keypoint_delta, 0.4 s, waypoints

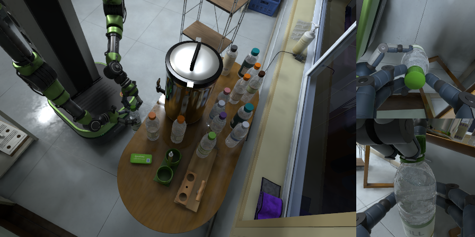R -166 1086 577, 98 18 11, 17 -35 -92, 50, tips 0 -33 145, 12 34 146, -12 34 147. L -165 1013 604, 9 94 -34, 96 -18 -22, 27, tips 0 23 145, 12 -21 146, -12 -21 146. Base. Camera 1435, 8 88 47, 100 -9 0

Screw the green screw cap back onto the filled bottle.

R500499500503495486498505513t500517496i500487497m500487497 L499500499515502511488497489t500507500i500495500m500495500 B500500500
